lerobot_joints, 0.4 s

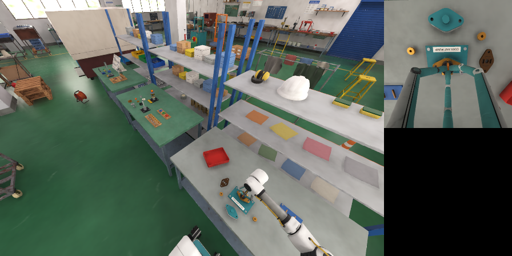R joints 74 23 -84 104 75 -93 24, 536 8 964, 0 0 -100, 56 83 0, 2, tips 0 -8 199, 8 4 199, -4 2 199. Torso joints 459. Base. Camera 38 52 1987, 50 50 -71, 71 -71 0
{"j1.pos": 73.6, "j2.pos": 22.7, "j3.pos": -84.0, "j4.pos": 103.6, "j5.pos": 75.0, "j6.pos": -93.2, "j7.pos": 24.1, "grip.pos": 1, "thumb_x.pos": 0.0, "thumb_y.pos": -8.1, "thumb_z.pos": 198.7, "index_x.pos": 7.8, "index_y.pos": 4.3, "index_z.pos": 199.0, "middle_x.pos": -4.4, "middle_y.pos": 2.4, "middle_z.pos": 198.7, "t1.pos": 458.6, "forward.pos": 0.0, "left.pos": 0.0, "turn_left.pos": 0.0}

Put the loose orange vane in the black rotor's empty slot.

{"j1.pos": 73.2, "j2.pos": 22.8, "j3.pos": -84.3, "j4.pos": 103.4, "j5.pos": 74.4, "j6.pos": -92.7, "j7.pos": 23.9, "grip.pos": 0, "thumb_x.pos": 0.0, "thumb_y.pos": -2.6, "thumb_z.pos": 196.7, "index_x.pos": 1.8, "index_y.pos": -2.4, "index_z.pos": 195.9, "middle_x.pos": -1.1, "middle_y.pos": 0.4, "middle_z.pos": 197.6, "t1.pos": 458.7, "forward.pos": 0.0, "left.pos": -0.1, "turn_left.pos": 0.0}
